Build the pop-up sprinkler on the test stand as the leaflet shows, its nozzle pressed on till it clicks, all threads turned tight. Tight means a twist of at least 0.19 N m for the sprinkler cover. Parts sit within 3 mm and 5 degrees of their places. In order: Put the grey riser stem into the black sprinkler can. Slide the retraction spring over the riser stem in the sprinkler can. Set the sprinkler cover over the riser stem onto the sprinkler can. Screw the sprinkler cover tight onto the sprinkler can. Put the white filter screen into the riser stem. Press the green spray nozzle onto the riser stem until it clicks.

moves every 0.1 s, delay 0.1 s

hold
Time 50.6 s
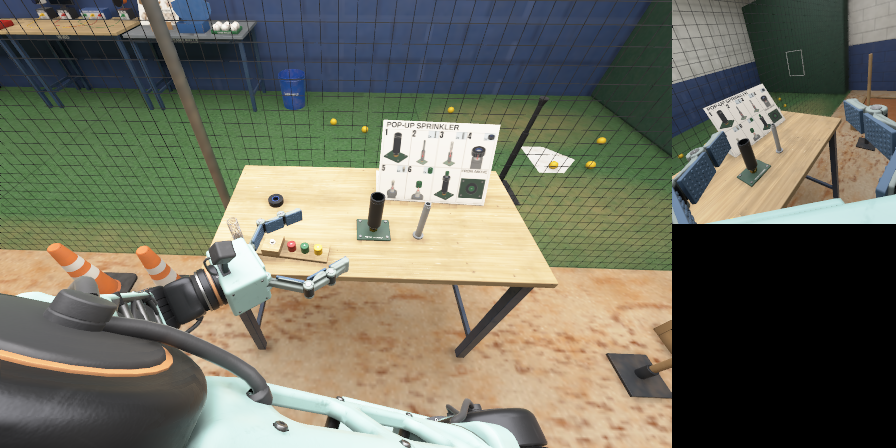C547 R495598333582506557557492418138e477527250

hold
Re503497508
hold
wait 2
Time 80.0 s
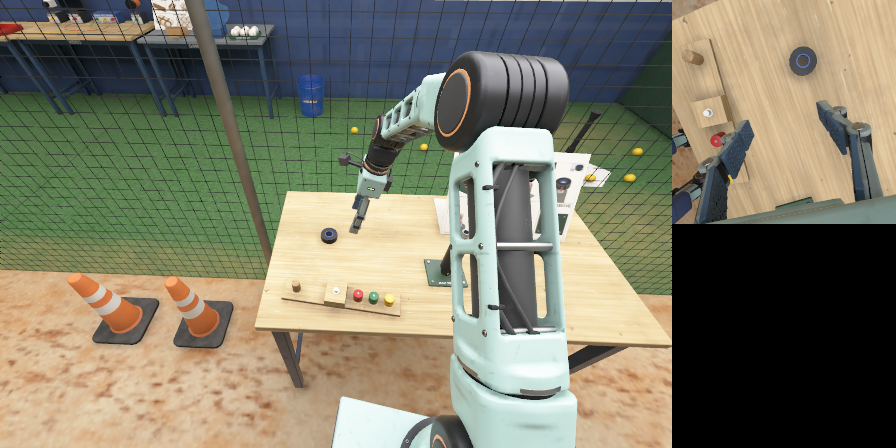C547 R515655397481598501507501600085e537539324

R476523516501483494500
R477523516501483495500
R479524517502484495500
R480526517502483495500
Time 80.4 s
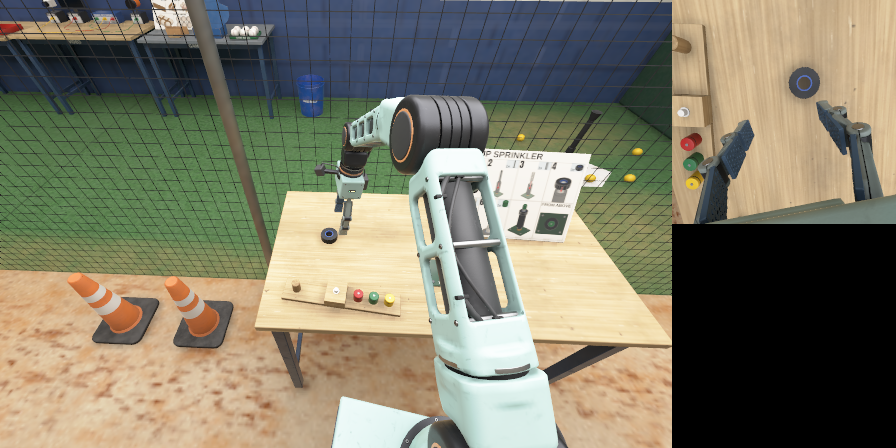C547 R505665404489599497481501598085e528554332

R481526515502483495500
R484526514503485495500
R488524511503487496500
R492519507503490497500
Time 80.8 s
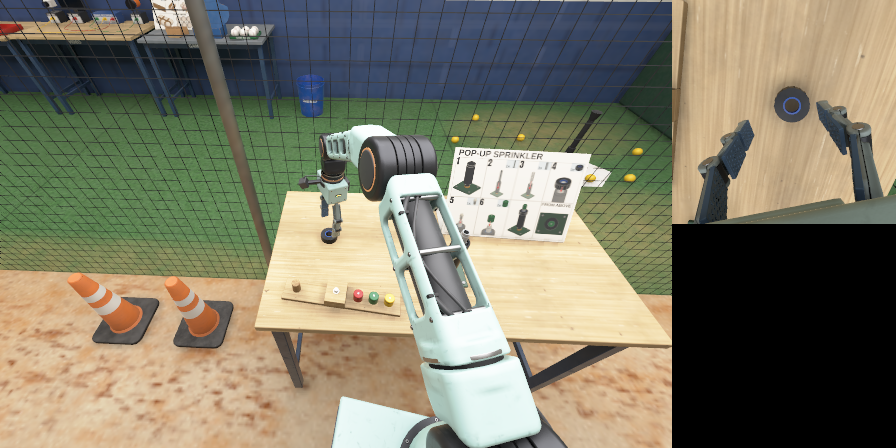C547 R497677411498600498457501591085e520569336

R496513504502493499500
R498506502
R500502501501499500500
hold
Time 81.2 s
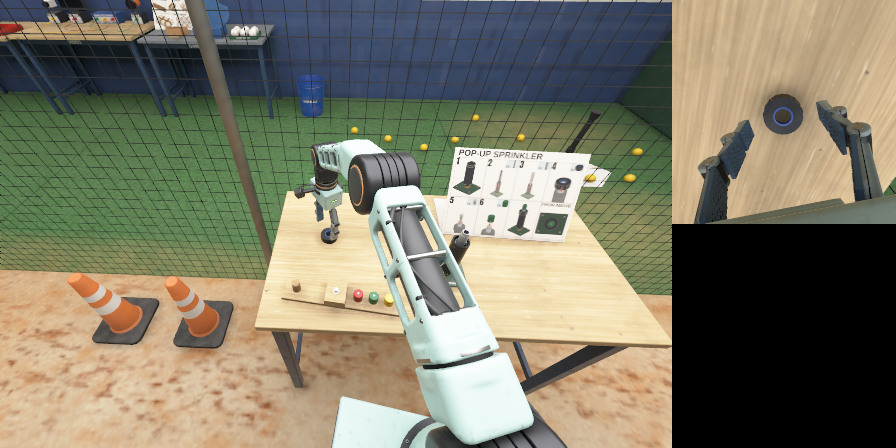C547 R496682412500600500450500586085e519572337

hold
R503506500
R505513500
R504518500
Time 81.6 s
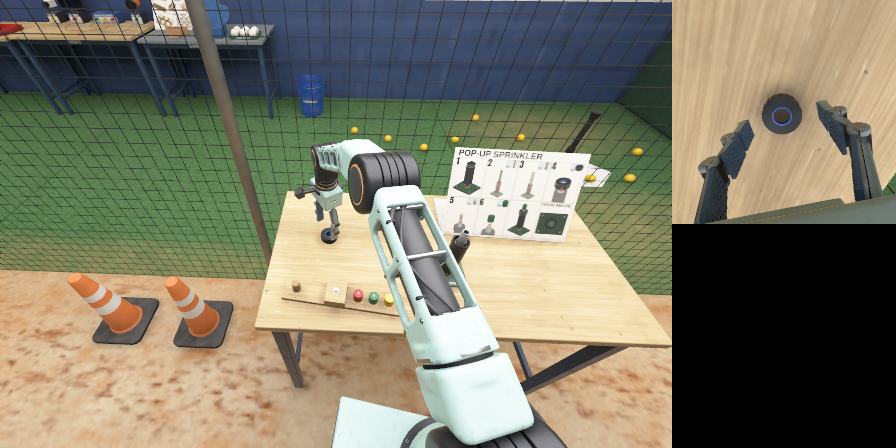C547 R497684412500600500449500586085e519573337

R502519501
R501515501
R500509500
R500505499
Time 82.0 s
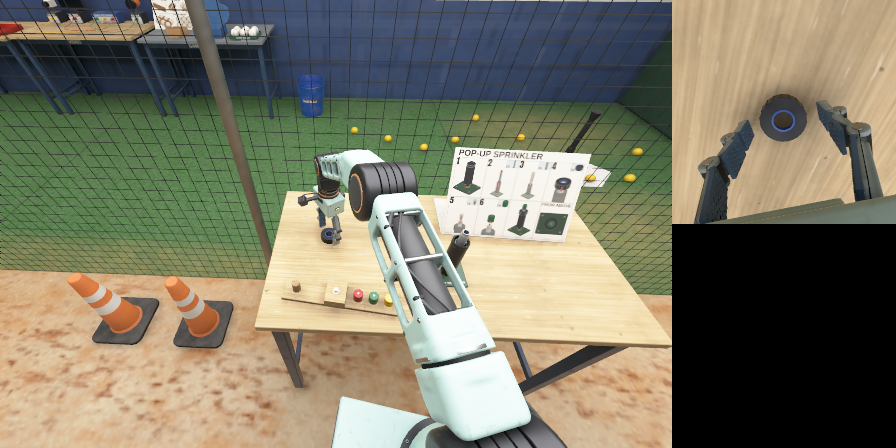C547 R497690412500600500449500586085e519578338

R500502500
hold
hold
R500500500500500500460
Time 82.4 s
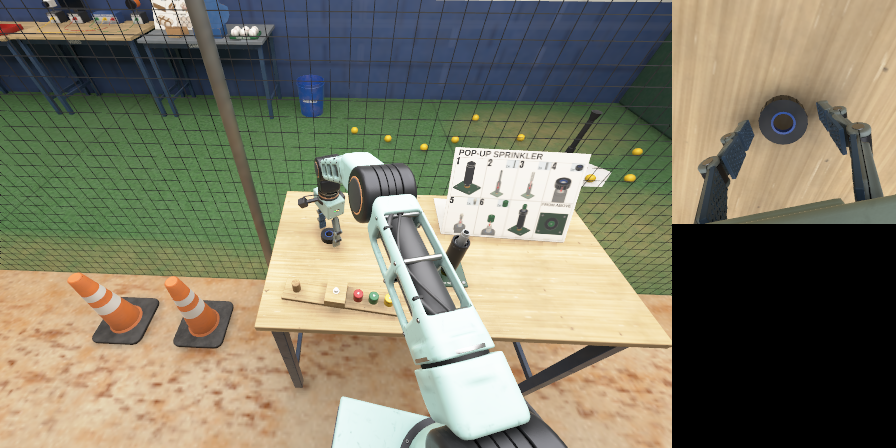C547 R497691412500600500449500586085e519578338

R500500500500500500460
R500500500500500500460
R500499500500500500465
hold
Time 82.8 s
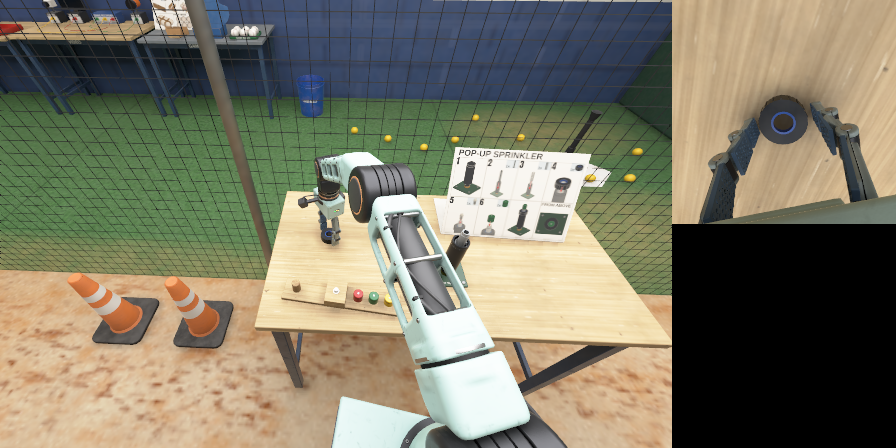C547 R498691412500600500449500586057e519578338

hold
hold
hold
R499499500
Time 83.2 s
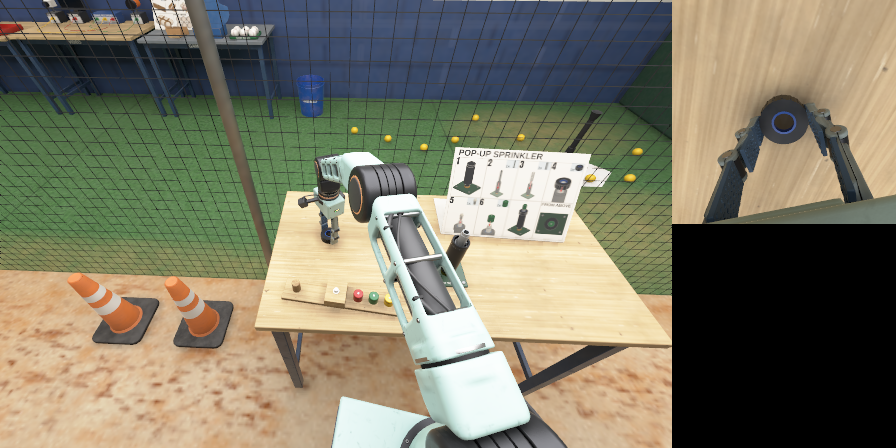C547 R498691412500600500449500586056e519578338

R500492500
R501483499
R507472497500497500500e509476498
R514465494499493500500e515468495
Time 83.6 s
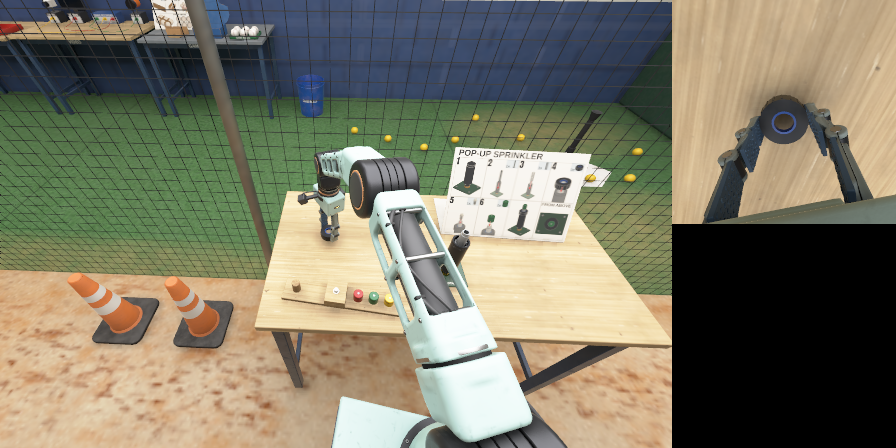C547 R499684412500600501448499585056e521571337

R523461491499491500500e519461491
R529461488499490499500e522459488
R534461486499489499500e524459486
R537463486499489500500
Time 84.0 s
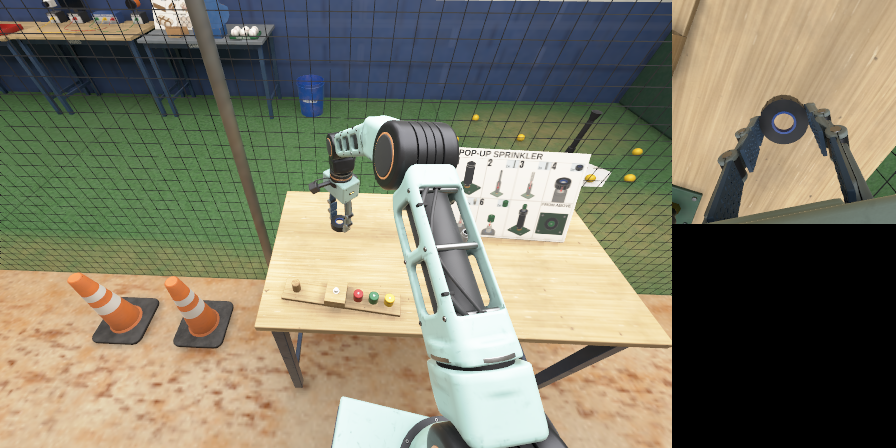C547 R510667407500600500435500576056e530553332

R539465485499489500500
R539467485499489499500
R541468484500489499500
R542471483500489500500
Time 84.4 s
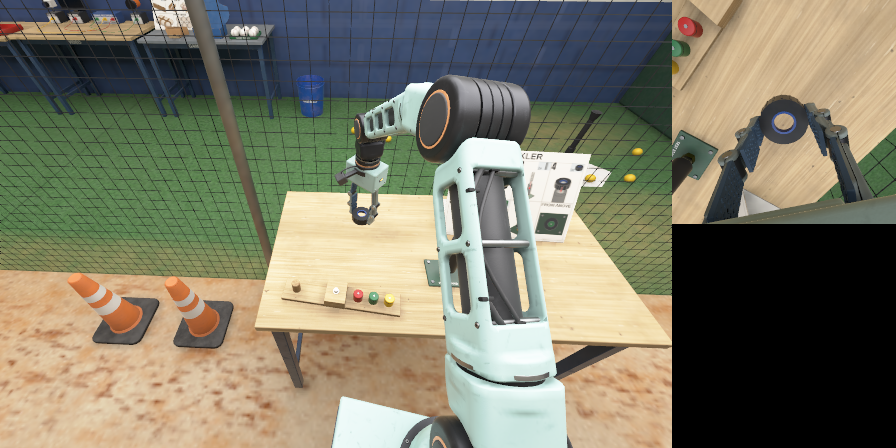C547 R527652400500600501424500564056e541539324

R543473483499489500500
R543475483499489499500
R545477483499489499500
R546479482499489499500
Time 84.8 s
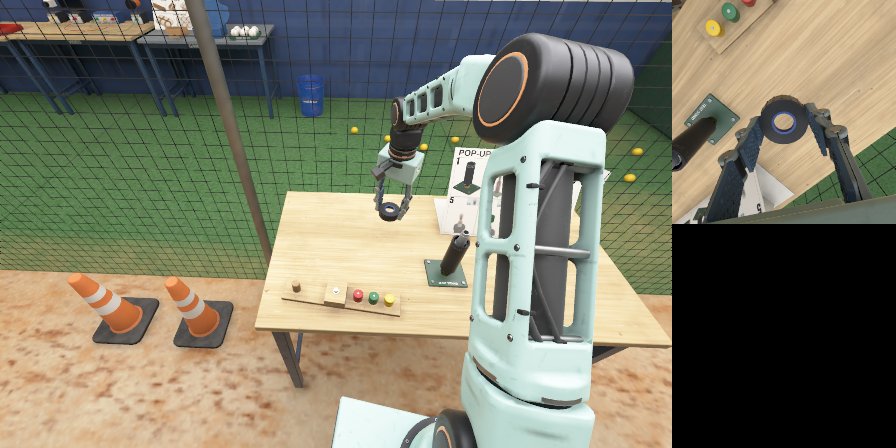C547 R546641392500600500414500550056e551529314

R548482482499489500500
R548485481500489500500
R548489481500489499500
R549492481499489499500e522494483
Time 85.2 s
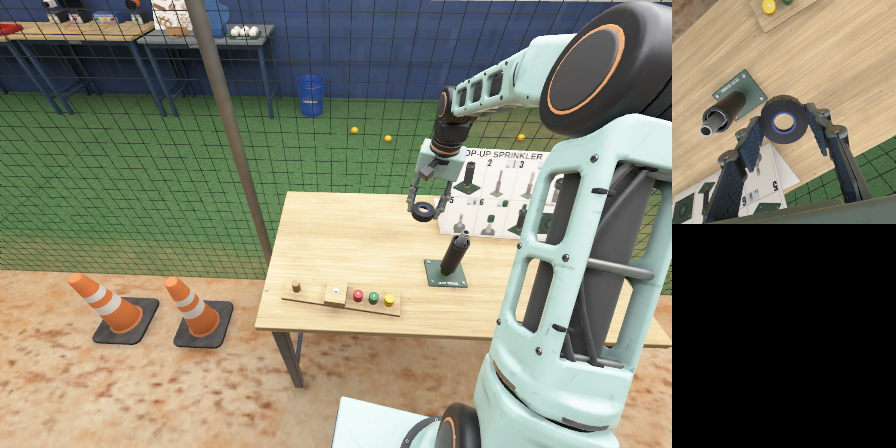C547 R567634384500600501406500535056e560523305

R548498482499489499500e523498486
R546503483500489499500
R536509486500491500500
R523513491500494500500
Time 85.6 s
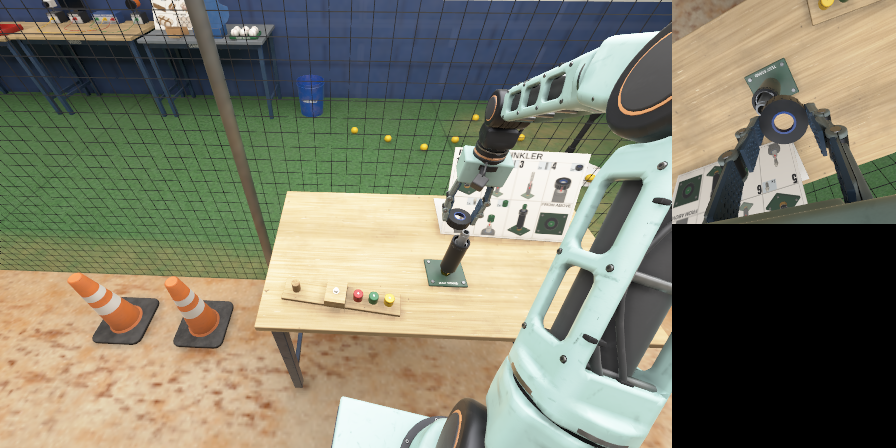C547 R586635376499600500402499520056e570523300

R511517496
R503518499
R500514500
R500509500
